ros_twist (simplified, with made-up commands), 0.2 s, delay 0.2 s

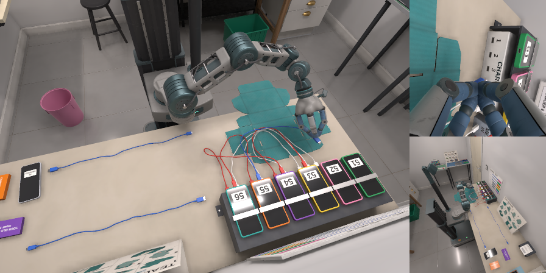R 475 522 913, 74 15 -65, 59 -59 54, 0, tips 0 -9 158, 9 0 159, 0 9 159, -9 0 159. Base. Camera 779 -64 1668, -47 17 -86, 29 96 2

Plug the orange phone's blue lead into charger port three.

twist: {linear: {x: 0.111, y: -0.008, z: -0.076}, angular: {x: 0.01, y: -0.01, z: -0.36}}
gripper: {position: 0.000}
thumb: {thumb_x: 0.000, thumb_y: 0.000, thumb_z: 0.000}
index: {index_x: 0.000, index_y: 0.000, index_z: 0.000}
middle: {middle_x: 0.000, middle_y: 0.000, middle_z: 0.000}
ring: {ring_x: 0.000, ring_y: 0.000, ring_z: 0.000}
cmd_vel: {linear: {x: 0.000, y: 0.000}, angular: {z: 0.00}}
